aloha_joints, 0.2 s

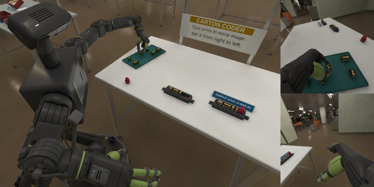R joints -31 61 88 138 79 -86 75, 319 -424 265, 63 37 -68, 65 -73 20, 96, tips 15 -12 123, 21 106 124, 4 106 125, -13 107 122, -28 104 102. L joints 85 70 -86 51 134 -92 -54, 437 480 55, -32 -33 -89, -71 70 0, 7, tips 15 -33 123, 15 -64 125, 7 -44 63, -10 -41 57, -22 -41 51. Torso joints 336. Base. Camera 309 -611 705, 7 71 -70, 99 -13 -3
[1.476, 1.230, -1.502, 0.898, 2.336, -1.604, -0.950, 0.07, 0.015, -0.033, 0.123, 0.015, -0.064, 0.125, 0.007, -0.044, 0.063, -0.010, -0.041, 0.057, -0.022, -0.041, 0.051, -0.547, 1.065, 1.545, 2.411, 1.379, -1.500, 1.309, 1.00, 0.015, -0.012, 0.123, 0.021, 0.106, 0.124, 0.004, 0.106, 0.125, -0.013, 0.107, 0.122, -0.028, 0.104, 0.102, 0.336, 0.000, 0.000, 0.000]

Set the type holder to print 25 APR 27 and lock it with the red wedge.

[1.487, 1.270, -1.480, 1.089, 2.319, -1.465, -0.762, 0.00, 0.020, -0.070, 0.104, 0.023, -0.026, 0.105, 0.007, -0.044, 0.063, -0.010, -0.041, 0.057, -0.021, -0.041, 0.051, -0.547, 1.064, 1.545, 2.411, 1.379, -1.500, 1.309, 1.00, 0.015, -0.012, 0.123, 0.021, 0.106, 0.124, 0.004, 0.106, 0.125, -0.013, 0.107, 0.122, -0.028, 0.104, 0.102, 0.336, 0.000, 0.000, 0.000]
